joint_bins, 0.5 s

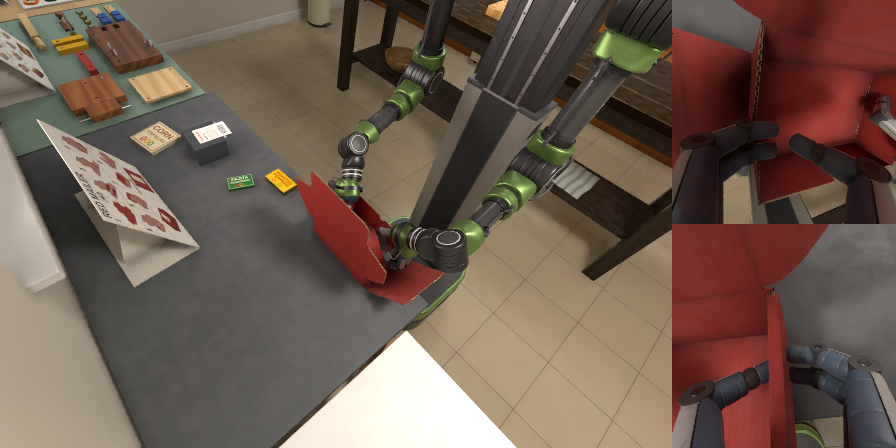R joints -7 -14 94 53 -46 57, 504 -118 33, 66 0 -75, -4 -100 -3, 4, tips 0 -11 128, 12 10 130, -12 10 129. L joints 2 0 90 60 -91 84, 470 94 72, 6 -34 -94, -5 -94 34, 9, tips 0 14 129, 12 -13 131, -12 -12 131. Torso joints 770. Base. Camera 943 341 864, -44 -41 -80, -76 65 8

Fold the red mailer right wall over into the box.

123 137 112 104 120 113 0 128 128 128 128 128 128 128 128 128 128 129 126 128 128 128 19 128 128 128 128 128 128 128 127 128 128 128 128 128
